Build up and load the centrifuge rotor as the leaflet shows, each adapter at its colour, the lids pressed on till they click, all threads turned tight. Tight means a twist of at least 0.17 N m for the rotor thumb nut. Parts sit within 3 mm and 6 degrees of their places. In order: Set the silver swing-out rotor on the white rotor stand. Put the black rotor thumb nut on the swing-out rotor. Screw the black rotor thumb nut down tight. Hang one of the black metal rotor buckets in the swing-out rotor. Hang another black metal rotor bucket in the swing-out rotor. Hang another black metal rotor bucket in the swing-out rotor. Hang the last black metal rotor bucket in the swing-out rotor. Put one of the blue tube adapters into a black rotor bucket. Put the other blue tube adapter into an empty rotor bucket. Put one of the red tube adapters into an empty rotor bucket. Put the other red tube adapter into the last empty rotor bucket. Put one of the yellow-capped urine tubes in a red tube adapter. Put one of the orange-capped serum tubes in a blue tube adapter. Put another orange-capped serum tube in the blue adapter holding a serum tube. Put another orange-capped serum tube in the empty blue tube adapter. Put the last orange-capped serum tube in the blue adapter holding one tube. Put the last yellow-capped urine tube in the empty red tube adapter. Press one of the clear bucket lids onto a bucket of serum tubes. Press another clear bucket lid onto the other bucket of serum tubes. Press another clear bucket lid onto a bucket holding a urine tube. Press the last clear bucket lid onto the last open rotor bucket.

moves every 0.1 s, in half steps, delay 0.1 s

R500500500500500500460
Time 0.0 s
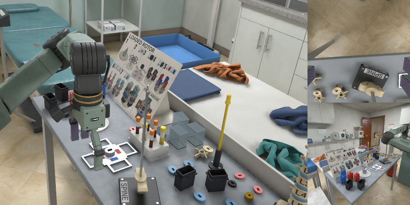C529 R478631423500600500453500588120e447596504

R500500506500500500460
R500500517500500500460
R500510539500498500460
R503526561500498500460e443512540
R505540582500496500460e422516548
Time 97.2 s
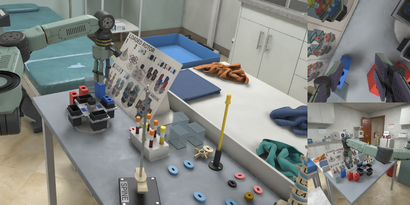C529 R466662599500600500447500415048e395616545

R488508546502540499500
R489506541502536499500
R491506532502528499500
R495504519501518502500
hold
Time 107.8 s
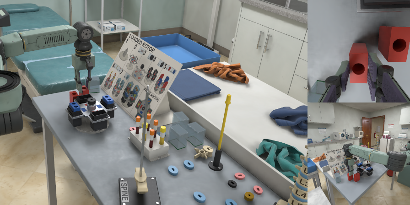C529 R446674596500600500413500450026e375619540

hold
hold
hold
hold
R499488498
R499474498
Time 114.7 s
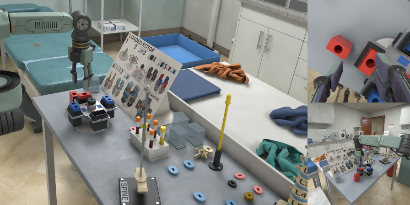C529 R447657574499600501591501459049e368598530

R483504517499460498500e490518502
R483504517500458500500
R483506516500458500500
R483508516500460500500
R483508517500460500500
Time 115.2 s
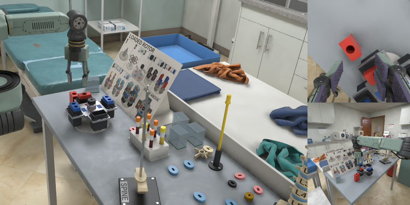C529 R442658578500600500600500494049e366601530

R485508517502460499500
R486510514502460499500
R486514512500460500500
R488518513500460500500
R493518509500464500500
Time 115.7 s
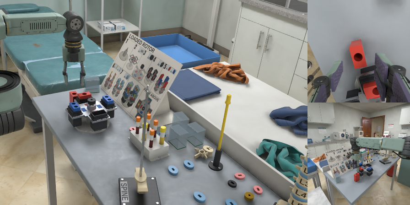C529 R438661582500600500596500529049e365600529

R495516504500472500500
R498510501500482500500
hold
hold
hold
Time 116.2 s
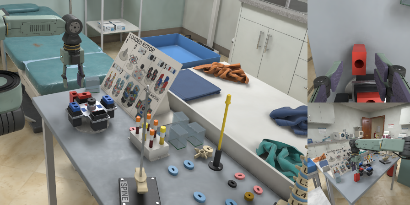C529 R437664584500600500587500549049e365600529

R503508497
R506520493
R507536491
R507542491500500500485
R504540494
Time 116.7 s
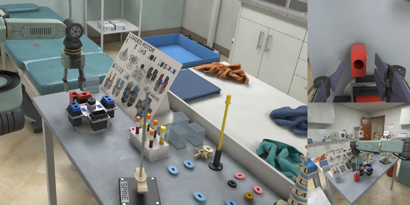C529 R438669582500600500587500549049e365601529

R501530497
R500516500
R500506500
R500500500
R500500500500500500487
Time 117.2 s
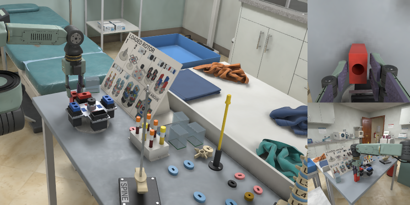C529 R438674582500600500587500549034e365604530

hold
hold
hold
hold
R500500500500500500491
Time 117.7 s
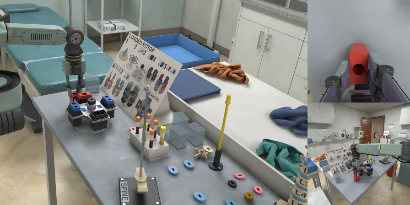C529 R439674582500600500587500549026e365604530

hold
hold
hold
hold
R499486498
R499468498
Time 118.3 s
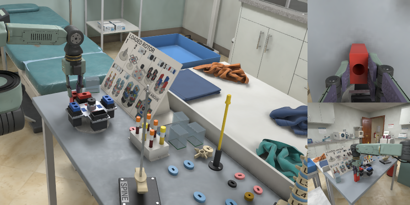C529 R439674582500600500587500549026e365604530

R500438500
R500412500e502484495
R500392500e503488497
R499388498e509478496
R501390497500504500500e515466494
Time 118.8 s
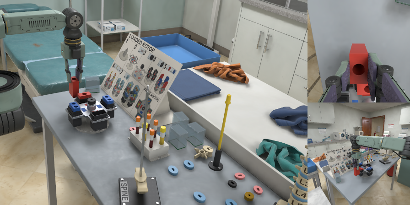C529 R438654582500600500587500549026e365600529

R503394497500508500500e519482503
R503408497498520501500e518492508
R503420497498532501500e520490507
R505422496500540500500e523490508
R506426493500542500500e523492508
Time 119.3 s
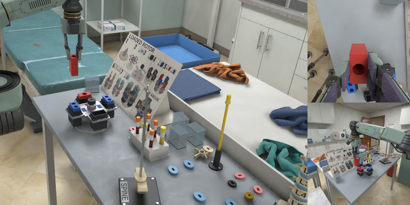C529 R439630581500600500594500533026e369595529

R508430488500540500500e524494512
R516434481501540502500e527498515
R527460465501540502500e520504513
R538486450500540500500e512494502
R545500441498540501500e507490497
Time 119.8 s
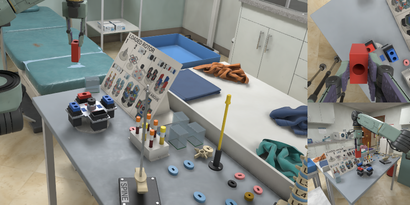C529 R443615575500600501600500498026e375594532

R546500438500540500500e509494501
R546500438500540500500e514502509
R546500438497540499500
R546500438498540501500
R545500441500540500500
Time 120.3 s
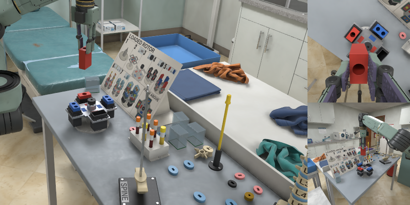C529 R455615559500600500593500463026e378593533

R545500439500540500500
R545502439497540499500
R543510442497540499500e524494506
R538520450500540500500
R527540465500540500500e510512509
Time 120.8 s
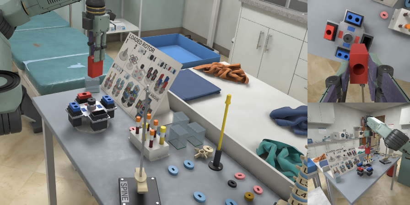C529 R466616544500600500574500433026e384593535

R516562481499538498500e493516505
R507584491497530499500e483526505
R502590495500522500500
R503596497500512500500
R502594499
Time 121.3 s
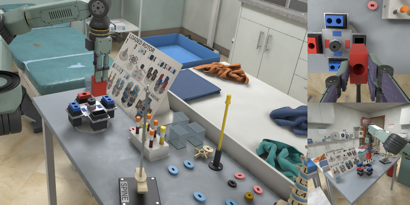C529 R470635540500600500553501415026e384598537

R499574498
R499544498
R500520500
hold
hold
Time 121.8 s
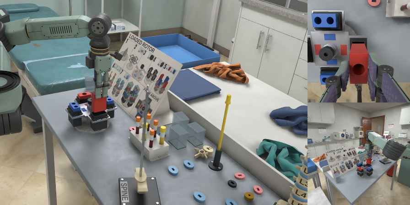C529 R470648540500600500553500415026e382606539

hold
R500506500
R498516501497498499500
R498524501
R500528500
R502538499
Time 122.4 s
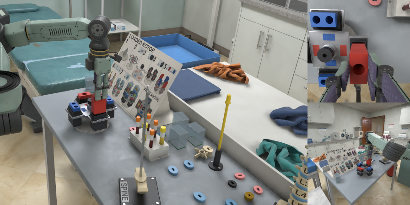C529 R470651540500600499554499416026e381608539

R500550500
R500556500
R500554500
R500544500
R501530502
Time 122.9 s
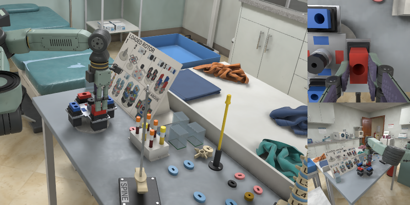C529 R470664540500600499554499416026e380613540

hold
R500504500
hold
hold
R500500500
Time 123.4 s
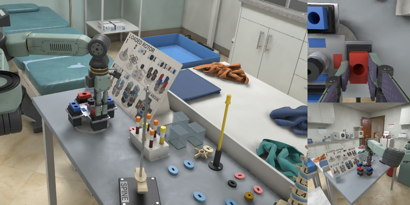C529 R470667540501600499554499416026e379615541

hold
hold
hold
R500500500
hold
hold
hold
R500500500500500500511
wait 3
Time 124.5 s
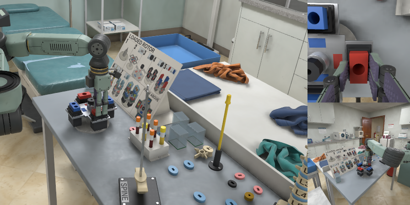C529 R470667540501600499554499416034e379615541

hold
R500494500
R500484500
R515472494500504500500
R536462483500508500500
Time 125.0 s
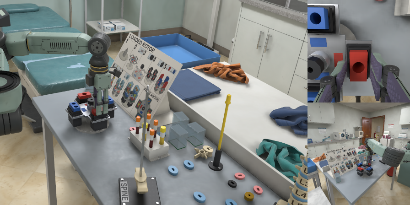C529 R470665540501600499553499415037e379615540

R562464471501510502500
R582474463503512501500
R597486457502516499500
R599490456500516500500
R598490454500516500500
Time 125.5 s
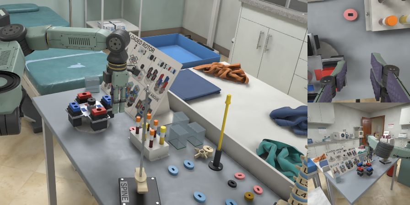C529 R489658532500600500544500410037e397609544

R594490456500514500500
R591490457501514497500
R586490461501514497500
R567492469501512497500
R544496480500508500500
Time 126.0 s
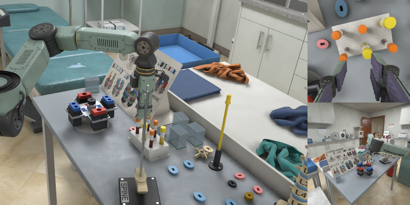C529 R512656521500600500532500405037e423606544

R522498491
R509498496
hold
hold
R498502501
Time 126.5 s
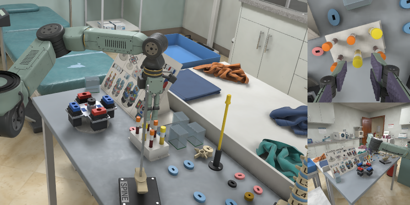C529 R516655519500600500530500405037e430605542

R498508501
R496514500
R491526499
R488538498
R490544497
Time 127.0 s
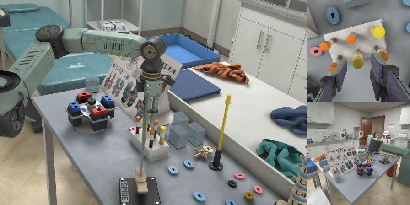C529 R515659519500600500530500405037e429606543

R493542499500500500490
R496532500
R498522501
R500512500
hold
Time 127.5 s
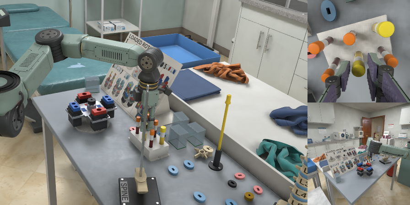C529 R514667519500600500530500405027e427610544

hold
R500498500500500500489
hold
hold
hold
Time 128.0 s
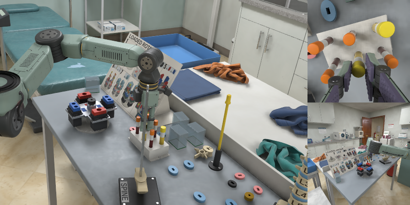C529 R514668519500600500530500405018e427611544

R500500500500500500496
hold
hold
R502488499
R502472499
R502444499
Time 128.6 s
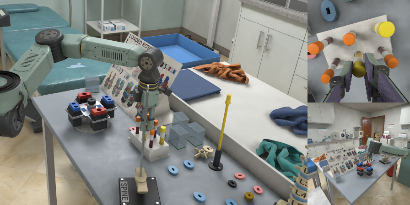C529 R514667519500600500530500405017e427610544

R494424500e495472493
R463422500
R433440499
R420456500
R423470501
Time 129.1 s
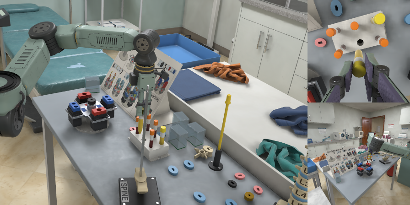C529 R507651519500600501530500405017e421604543

R421476508
R415474519
R413470537
R421470551
R434472556e428500488
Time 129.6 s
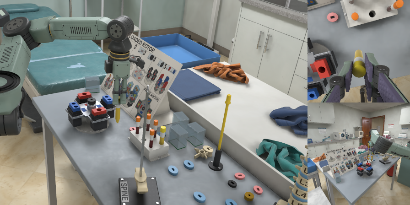C529 R487643522501600501530500405017e401602543

R447476556e435480479
R455484559e446480478
R455492561
R467504546
R482514525
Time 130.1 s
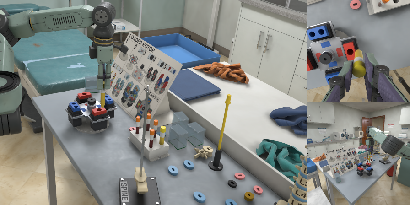C529 R472638537500600500530500405017e385601539

R493514509
hold
hold
hold
R500508500499500498500
R500516500
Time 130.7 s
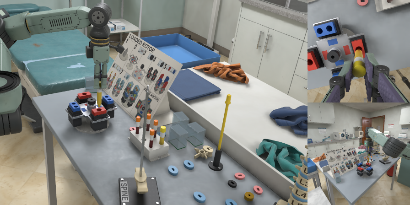C529 R470640540500600500530500405017e383603538

R498526501
R500530500
R501542502
R500554500
R500562500
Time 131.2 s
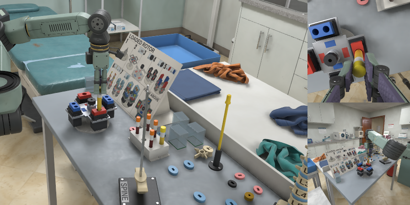C529 R470647540500600500530500405017e382606539

R500560500
R500546500
R500532500
R500516500
hold
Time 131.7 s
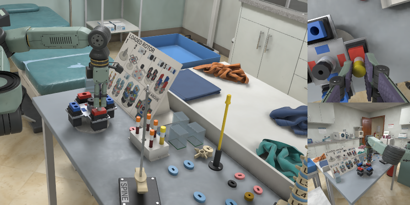C529 R470660540500600500530500405017e380612540

hold
R500502500500500500513
hold
hold
hold
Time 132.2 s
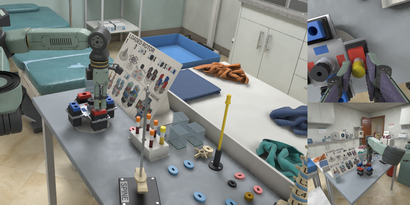C529 R470661540501600500530500405026e380613540

R500494500
R500482500
R504464500500500500507
R517440495
R539432489
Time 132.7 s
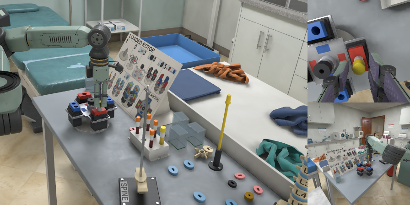C529 R470657540501600500530500405031e380611540

R574450479
R599484473
R612512468
R608526469
R603532472
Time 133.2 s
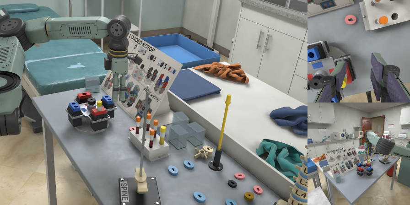C529 R489648535500600500530500405038e400603543

R591532474
R568526481
R539516489
R517508495
hold
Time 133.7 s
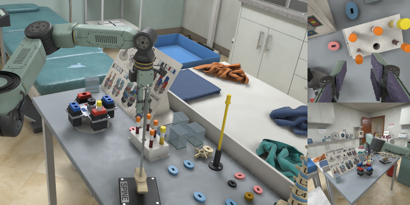C529 R509655530500600500530500405038e420604544

hold
hold
R498506501
R496516500
R491530499501500502500
R488540498
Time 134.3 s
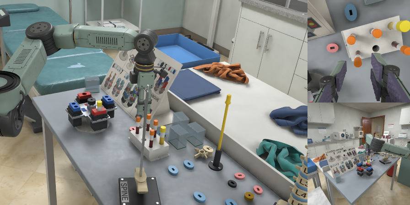C529 R509656529501600500530500405038e420605544

R491544499
R494540500500500500485
R498532501
R500522500
R500512500
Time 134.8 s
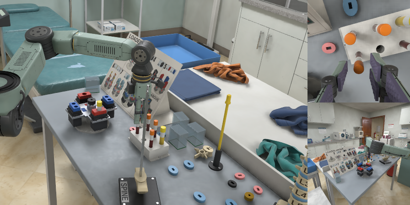C529 R507666529500600500530500405031e419609545

hold
hold
R500500500500500500489
hold
hold
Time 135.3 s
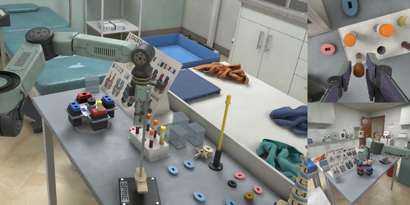C529 R507668529500600500530500405022e419610545

hold
hold
hold
R499486498
R499470498
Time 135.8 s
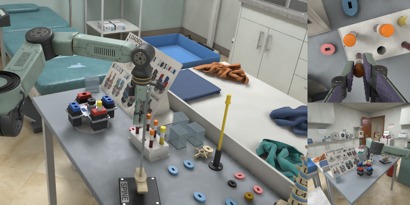C529 R507668529500600500530500405014e419610545

R500444500
R497424503
R482416520
R464420538
R446436558e447486497
